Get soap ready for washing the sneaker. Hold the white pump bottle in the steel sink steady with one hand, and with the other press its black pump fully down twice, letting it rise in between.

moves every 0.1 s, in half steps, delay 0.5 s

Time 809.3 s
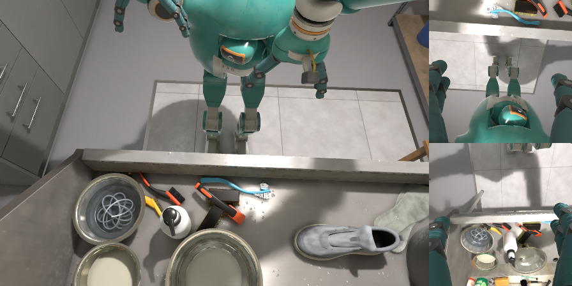C566 R468605370500600501600500497126t500425646i512574647m488574647e415569418 L537607332499600499400499503126t500575645i512426647m488426647e602568365

hold
R501504498 L500506500e500510493
R499516497e507508505 L499518497e503532478
R501528496503500499500e508518506 L501530496503500499500e503554468
R499536497e506532502 L501538496e502568465
R498544499e503542502 L499546497e504574466
R500552500e501544503 L500552500e506576467
R502550501e501542503 L501546503e504568473
R502542501e502540501 L502540501e500558478
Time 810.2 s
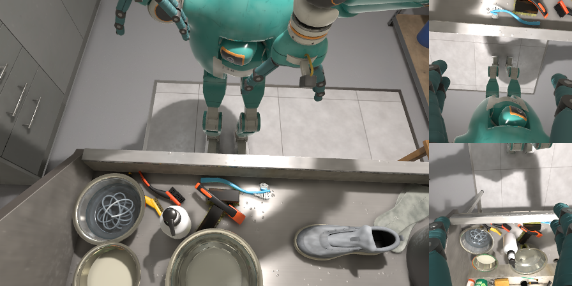C566 R468608369500600501600500497126t500425646i512574647m488574647e416570418 L537610331500600500400500503126t500575645i512426647m488426647e602572362

R499534502e501540498 L500534500e500552483
R499534502e500538500 L499536502e499552484
R500536500e502538501 L499536502e499550484
R500538500e502538501 L500538500e499552484
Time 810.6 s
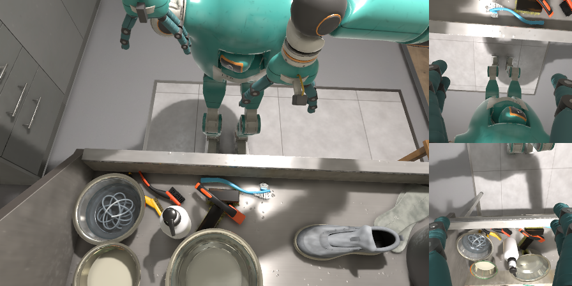C566 R468619369500600502600500497126t500425646i512574647m488574647e417579419 L537621331500600500400500504126t500575645i512426647m488426647e603587355

R501538503e501538503 L500538500e499552484
R501540503e501538503 L499540502e499552484
R500540500e503536502 L499538502e497550486
R500538500e503536502 L500538500500500500500e497550486
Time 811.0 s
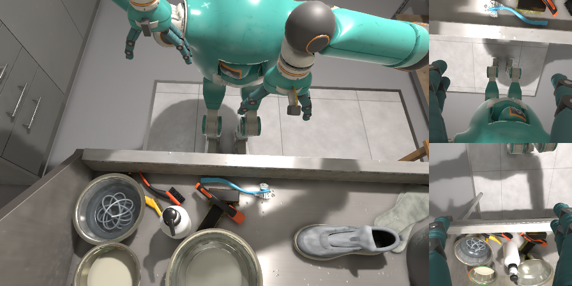C566 R468627369500600502600500497126t500425646i512574647m488574647e416587419 L537630331500600500400500504126t500575645i512426647m488426647e603600351

R500538500e501536503 L500538500e497550486
R500538500e502536504 L500538500e498546489
R500540500499500502500e504536505 L500538500e501542491
R501538503e504536508 L501536503e502540494
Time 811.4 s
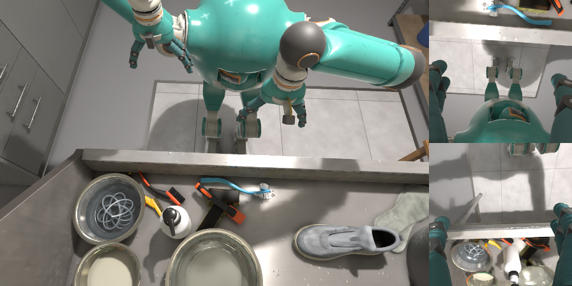C566 R468636369500600502600500497126t500425646i512574647m488574647e417596419 L537638331500600500400500503126t500575645i512426647m488426647e603611347

R501532503e506534509 L501530503e499536494
R500520500e509528508 L499520502497500501500e498526496
R500508500e509512511 L499508502
Re504500508
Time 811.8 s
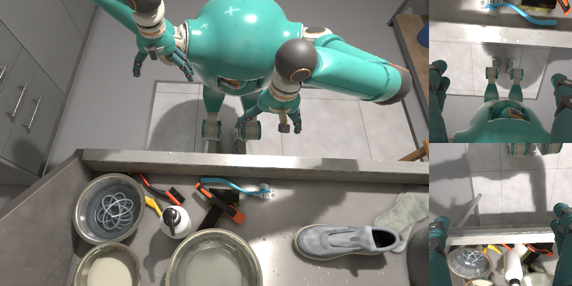C566 R468645369500600502600500497126t500425646i512574647m488574647e417604420 L537647331500600500400500503126t500575645i512426647m488426647e602622344

hold
R500502500500500500500
hold
R500502500
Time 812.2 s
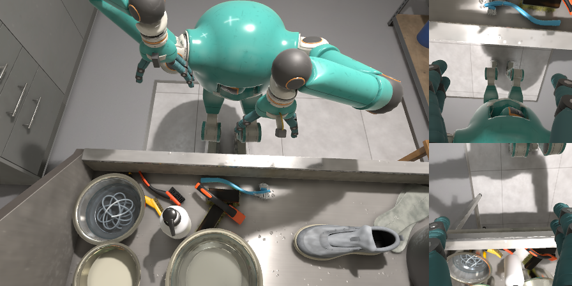C566 R468650369500600501600500497126t500425646i512574647m488574647e419611422 L537652332499600499400499503126t500575645i512426647m488426647e602630343

hold
hold
hold
hold
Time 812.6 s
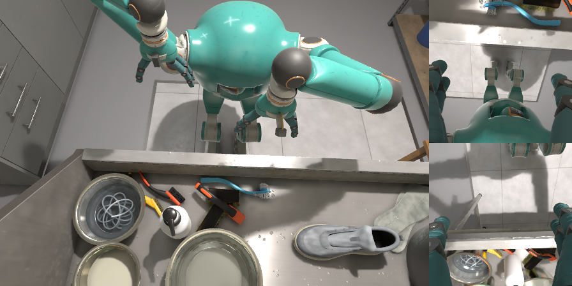C566 R468650370500600501600500497126t500425646i512574647m488574647e419611423 L537652332499600499400499503126t500575645i512426647m488426647e602630343

hold
R496500492498496499500t500502500i500498500m500498500 L497498498497502501500t500497500i500503500m500503500
R493502483495492497500t500505500i500495500m500495500e481514482 L491496496493504503500t500489500i500511500m500511500e500486507
R488504465492488494500e463528462 L480492494488508504500t500488500i500512500m500512500e500476514
R481504450487482491500t500504500i500496500m500496500e456536450 L472488488481510506500t500489500i500511500m500511500
R477504438484476489500t500504500i500496500m500496500e461538458 L465486483477512508500t500492500i500511500m500511500
R476504430481474489500t500501500i500499500m500499500e467536467 L463486484473514511500t500494500i500511500m500511500
R475506427481474489500t500512503i500491502m500491502 L461486483473516511500t500495500i500511500m500511500
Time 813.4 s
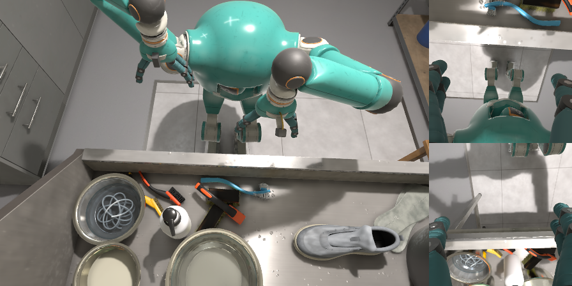C566 R468650369500600500600500498126t500425646i512573647m488573647e419612422 L537652332499600498400499504126t500575646i512427647m488427647e602630343

R475506427481472489500t500502500i500498500m500498500 L461484483473516511500t500494500i500511500m500511500
R475508427481472489500t500513503i500489502m500489502 L460486480473514511500t500493500i500511500m500511500
R477508428481472489500t500496498i500503499m500503499 L462490478473514511500t500492500i500511500m500511500
R478508426479472488500 L462492478472516509500t500492500i500510500m500510500
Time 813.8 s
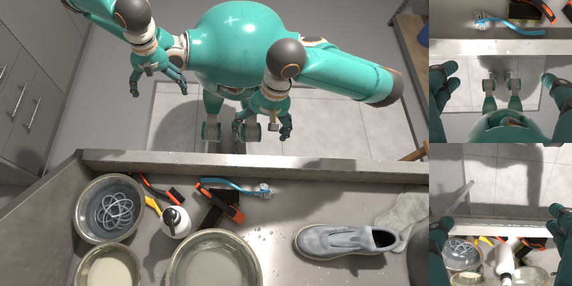C566 R464651358507599492599494512119t500431646i512567647m488567647e410619414 L531650329494599486401496511103t500561646i512441647m488441647e601626345

R478510426480472486500i500506498m500506498 L460492477470516511500t500491500i500505500m500505500e494512491
R478512426482474487500 L460492477472514512500t500491500i500504500m500504500
R482512424481474489500 L461494475473514511500t500491500
R484512425479472488500 L464496475473516511500t500500499i500504499m500504499
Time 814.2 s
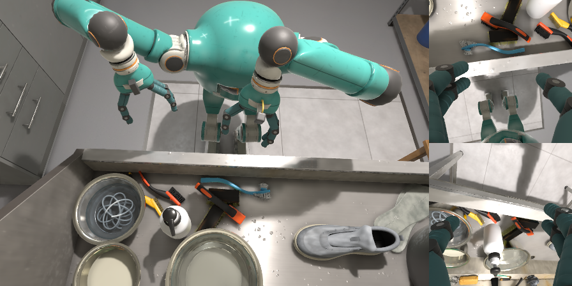C566 R459652342519596481594489534106t500438647i512561648m488561648e405625408 L522646324484593467403492524082t500554646i512454647m488454647e599625345

R485514427479472488500 L464500475473516511500t500490498i500511498m500511498
R486518425479472488500 L463502472473514511500t500497499i500502499m500502499
R491520425481472489500 L464504471473514511500t500486498i500507499m500507499
R495522426479472488500 L464506471472514509500t500501501i500494501m500494501
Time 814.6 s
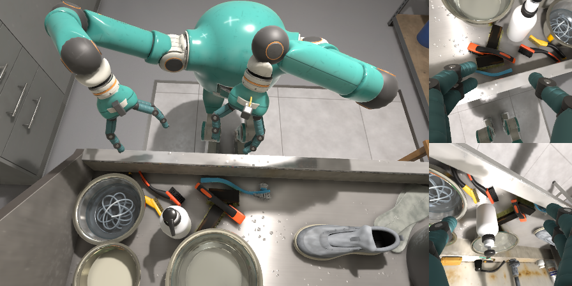C566 R454655326533590473583486554113t500434646i512565647m488565647e403630403 L513644319472582450407491537064t500544646i512463647m488463647e597627344

R500526427479474488500 L466508469470516511500i500495501m500495501
R507530434481476489500 L469510471473516511500
R514532444482476490500 L475512473477512508500
R518530459486480493500 L480512476483510507500
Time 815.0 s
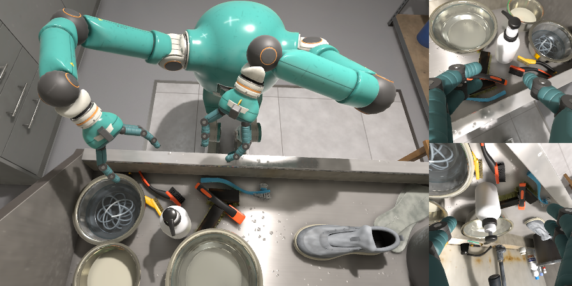C566 R451658309547582469568489572114t500434646i512565646m488565646e404630397 L504643313460568439413493549049t500536645i512470646m488470646e597630342

R518526474490486493500 L483510483485508507500
R515518486492490494500 L491508489489506505500
R510510492495494497500 L495504494493504503500
R504504498 L498502496
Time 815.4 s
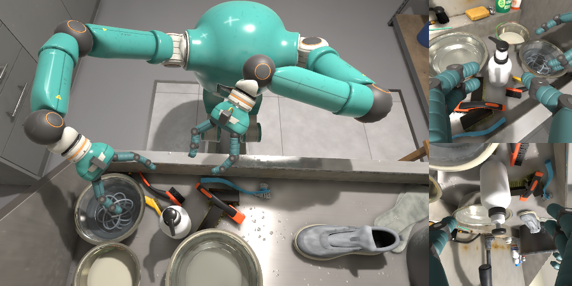C566 R452663293560573468551494586114t500434646i512565646m488565646e410631386 L497644306448551431420499560053t500536646i512465647m488465646e598636339

hold
hold
hold
R507508497t500499500i500501500m500501500 L498500499t500495500i500505500m500505500
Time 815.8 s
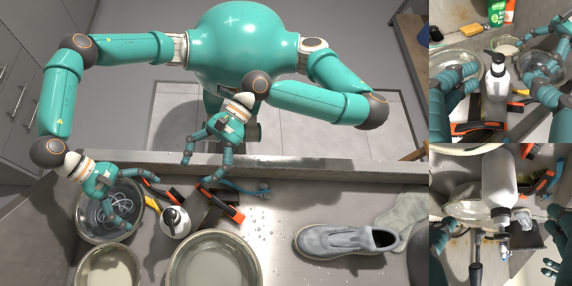C566 R456669286568567471540499592114t500434646i512565646m488565646e413634379 L493646302442541430424502564054t500536646i512465647m488465647e599640337

R515516493t500503500i500497500m500497500 L495502494
R527530485t500507501i500496501m500496501 L490502486t500495500i500505500m500505500
R539540479t500504500i500497500m500497500 L486504481t500494500i500505500m500505500
R545546477t500503500i500495500m500495500 L480506476t500494500i500505500m500505500
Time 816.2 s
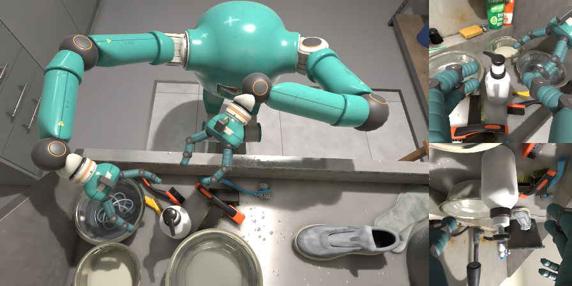C566 R456669286569567471539500592114t500434646i512565646m488565646e413634378 L492646302441539429424503565055t500536646i512465647m488465647e599641337

R544544479 L476508471t500494500i500505500m500505500
R540540481t500501500i500496500m500496500 L471508468t500494500i500505500m500505500
R536534483t500502500i500495500m500495500 L469510464t500494500i500505500m500505500
R528526488t500503500i500495500m500495500 L470514462t500494500i500505500m500505500e471502497
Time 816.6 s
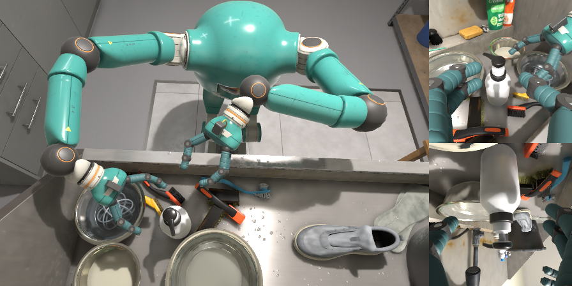C566 R461674284568567471539500592108t500438646i512563647m488563647e414634377 L491647300441539429424503565045t500532646i512469647m488469647e598642337

R521520490t500503500i500495500m500495500 L472516463t500494500i500505500m500505500e471504497
R513514495t500503500i500496500m500496500 L471514468t500494500i500505500m500505500
R508508496t500503500i500495500m500495500 L473516469t500494500i500505500m500505500
Rt500503500i500495500m500495500 L478514472t500494500i500505500m500505500
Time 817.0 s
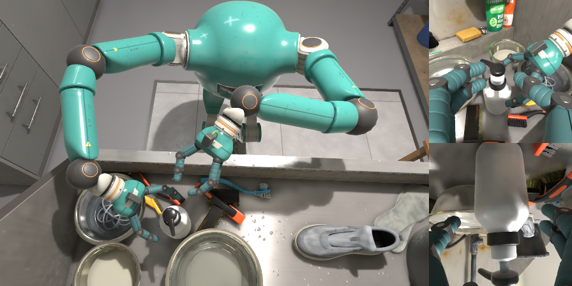C566 R470684280569567471539500592102t500440646i512558647m488558647e418636371 L485648293441540429424503565032t500524646i512475647m488475647e593643335

Rt500504500i500495500m500495500 L483514479t500494500i500505500m500505500
Rt500504500i500495500m500495500 L487512484t500494500i500505500m500505500
Rt500504500i500495500m500495500 L489510488t500494500i500505500m500505500
R500502500t500504500i500501500m500495500 L491506492t500494500i500505500m500505500
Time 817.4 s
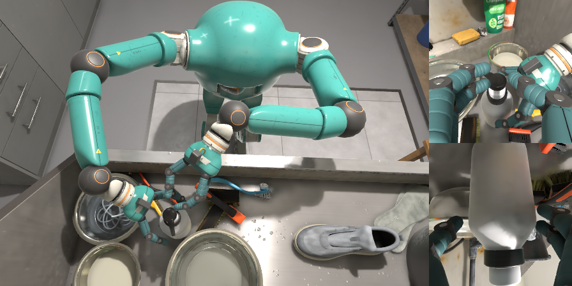C566 R474688278568567471539500592093t500443646i512553647m488553647e421637368 L479651285441540429424503565020t500517646i512481647m488481647e586645334

Rt500504500i500501500m500495500 L496504495i500505500m500505500
R500500500t500504500m500499500 L498502499i500505500m500505500
Rt500504500 Li500505500m500505500
Rt500504500 Li500501500m500501500
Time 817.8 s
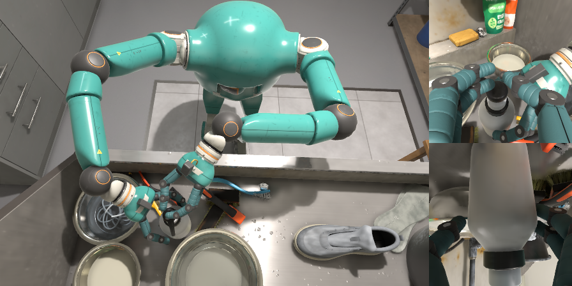C566 R475688278568567471539500592084t500447646i512548647m488547647e421637368 L475654281441539429424503565007t500510646i512486647m488486647e582647334

Lt500495497i500503498m500503498
Rt500502500i500497500m500497500 L500502500t500490495i500507497m500507497
Rt500508500i500492500m500491500 L499508497t500485492i500511495m500511495
Rt500515499i500487500m500486499 L497516493t500489494i500509496m500509496
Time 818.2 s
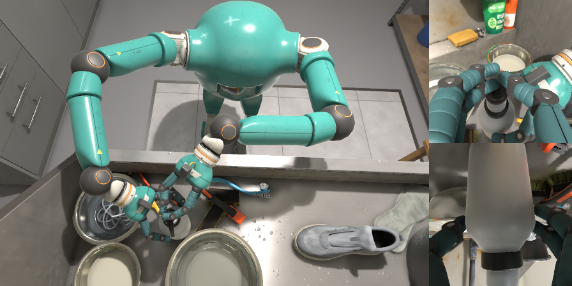C566 R475688278568567471539500592078t500452646i512548647m488545647e421637368 L474655280441539429424503565000t500505646i512492647m488492647e581648333

Rt500516499i500487500m500486499 L496524495t500496498i500503499m500503499
Rt500518498i500486499m500484498 L498530499t500501500i500499500m500499500
L498536499
L499538497
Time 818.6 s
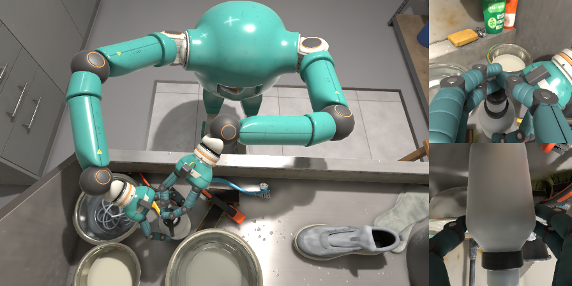C566 R474688278568567471539500592076t500453646i512548647m488545647e421637368 L474655279441539429424503565000t500502644i512494646m488494646e581648333

L499538497t500499500i500501500
L499538497
L499540497m500500501
L499542497
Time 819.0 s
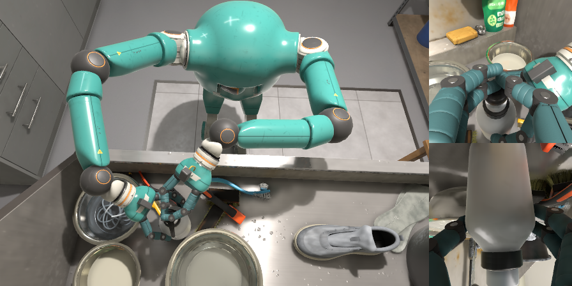C566 R475688278568567471539500592072t500455646i512545647m488543647e421637368 L474659279441538429424503565000t500503644i512494646m488495645e581650333

hold
hold
hold
hold
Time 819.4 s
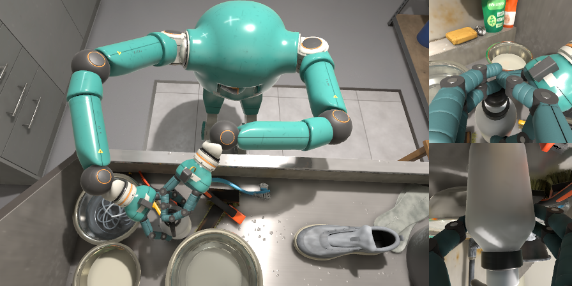C566 R475688278568567471539500592072t500455646i512545647m488543647e421637368 L474660279440536429424503565000t500503645i512494646m488495645e581652332

L499530497
L501518498
L501502498
L501488498
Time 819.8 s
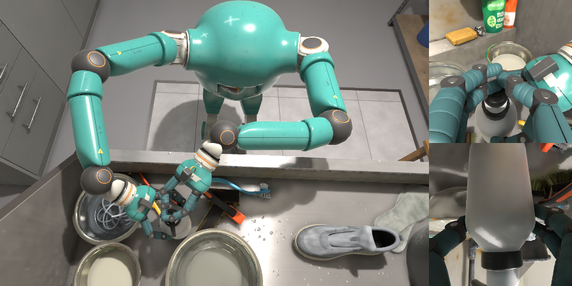C566 R475688278568567471539500592072t500455646i512545647m488543647e421637368 L474660279440536428424503565000t500504645i512494646m488495645e581653332

L503484499t500498499
L503484499
L503488499
hold
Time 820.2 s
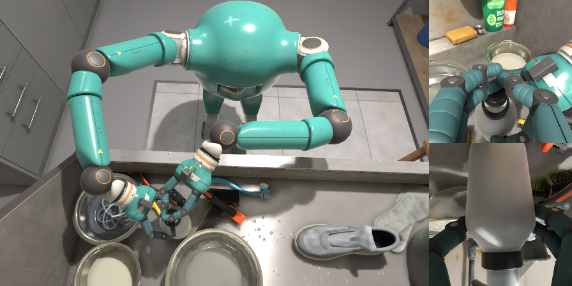C566 R475688278569567471539500592072t500455646i512545647m488543647e421637368 L473660279441538429424503565000t500504645i512494646m488495645e581652332

L500504500
L498514499
L498524499
L498530499
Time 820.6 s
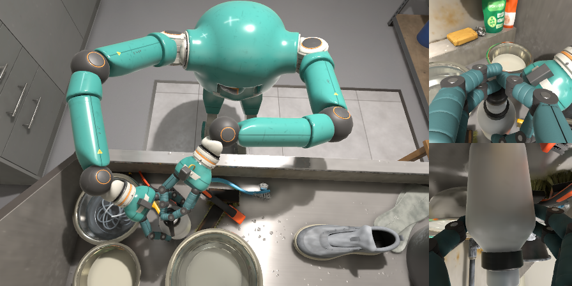C566 R475688278568567471539500592072t500455646i512545647m488543647e421637368 L474656279441539429424503565000t500503645i512494646m488495646e580649333

L498534499
L498538499
L498538499
L499538497
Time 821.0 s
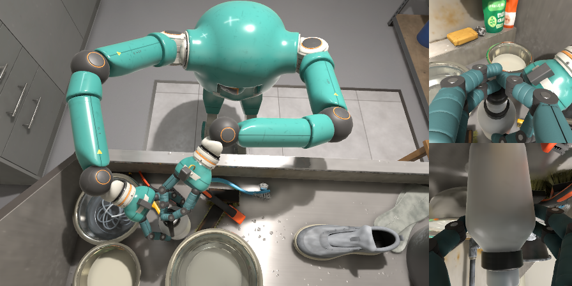C566 R475688278568567471539500592072t500455646i512545647m488543647e421637368 L474657279441539429424503565000t500503645i512494646m488495646e580650333

L499540497
L499542497
hold
hold
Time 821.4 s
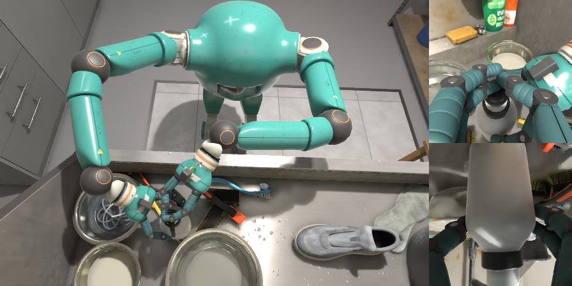C566 R475688278568567471539500592072t500455646i512545647m488543647e421637368 L474660279441537429424503565000t500503645i512494646m488495645e581652332

hold
hold
hold
L499534497
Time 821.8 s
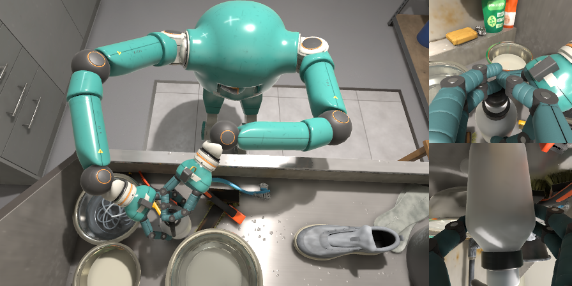C566 R475688278568567471539500592072t500455646i512545647m488543647e421637368 L474660279440536428424503565000t500503645i512494646m488495645e581653332

L499524497
L499512497
Rt500513499i500490500m500488499 L500498500
Rt500504500i500496500m500496500 L500486500e497482505
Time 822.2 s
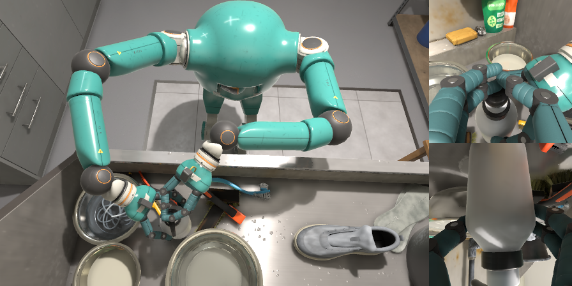C566 R475688278568567471539500592072t500455646i512545647m488543647e421637368 L474660279440536428424503565000t500503645i512494646m488496645e581653332

Rt500499500i500501500m500501500 L503482499e498476506
Rt500498500i500502500m500502500 L503480499e501480506
Rt500496500i500503500m500502500 L505478503e501488503
Rt500496500i500504500m500504500 L510470514e511482505
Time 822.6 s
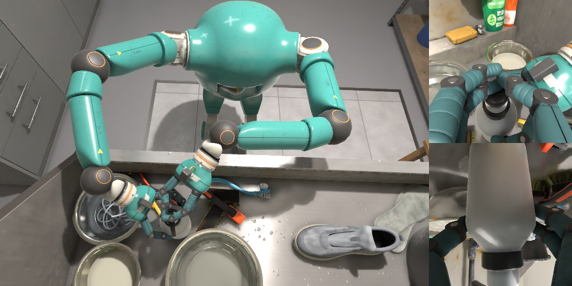C566 R475688278569567471539500592072t500455646i512546647m488543647e421637368 L474659279441538429424503565000t500503645i512494646m488495645e581652332

Rt500488500i500511500m500513500 L517464521t500499500i500500499m500499500e515478506
R496496502t500482500i500518500m500519500 L524464529t500515506i500485505m500484505
R491492503i500514500 L529470532t500546508i500465507m500459507
R483484507t500489499 L529474535t500561503i500439501m500444503
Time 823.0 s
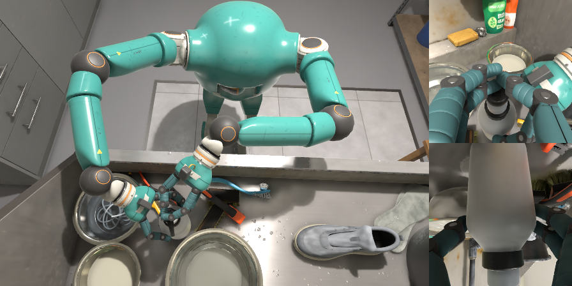C566 R475688278568567471539500592076t500453646i512548647m488546647e421637368 L474655279441539429424503565000t500503645i512494646m488495646e580648333

R475476512 L529478535t500552497i500453499m500455499
R464466517t500498500e476500525 L529482535t500535492i500463493m500465493
R455458520i500501500m500501500e475498526 L530482538t500519494i500482495
R452456520t500495501i500509500m500508500 L530484538t500509497
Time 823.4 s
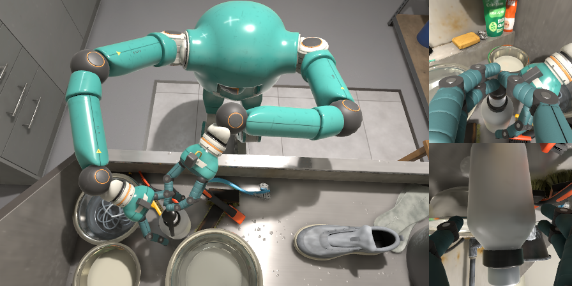C566 R474687278568567471539500592104t500439646i512561647m488560647e421637368 L478648284441539429424503565005t500510648i512488648m488487648e584644334

R455456520t500493500m500508500 L531484536
R457460519 L529488532m500498500
R461464517i500501500 L522490528t500499500
R468468514t500499500 L518492523
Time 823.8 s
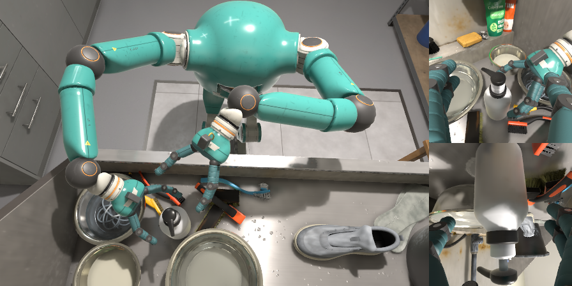C566 R467681281568567471540500592116t500432645i512565647m488566647e418636371 L485643292441539429424503565119t500570648i512433649m488434649e591641336

R476476510 L515494517
R483484507 L509496511
R489492505 L505498506
R494496501
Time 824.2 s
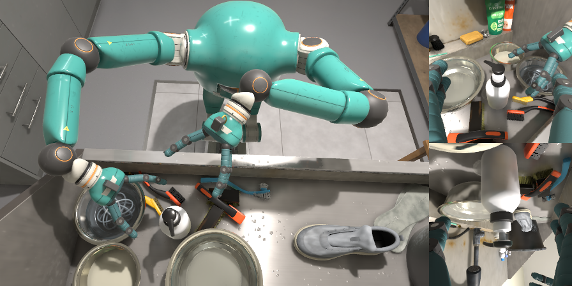C566 R457672285568567471540500592126t500426646i512575647m488574647e414635377 L492640300441539429424503565126t500576646i512426647m488426646e597638338

hold
hold
hold
hold
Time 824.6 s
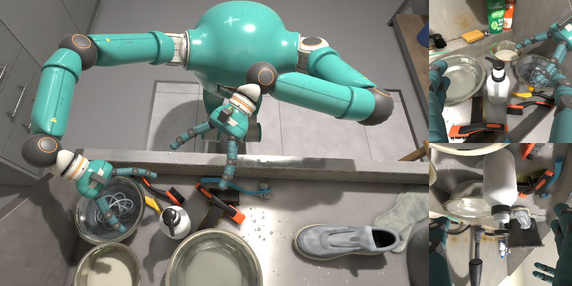C566 R453667287568567471540500592126t500425646i512574647m488574647e412634379 L494639303441539429424503565126t500575646i512426647m488426647e600637339

hold
hold
hold
hold
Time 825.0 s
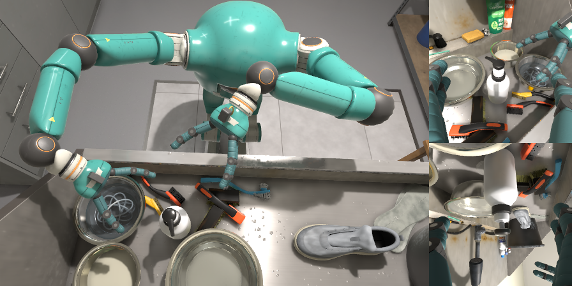C566 R452666287568567471539500592126t500425646i512574647m488574647e412634379 L494639304441539429424503565126t500575646i512426647m488426647e600637339

hold
hold
hold
hold
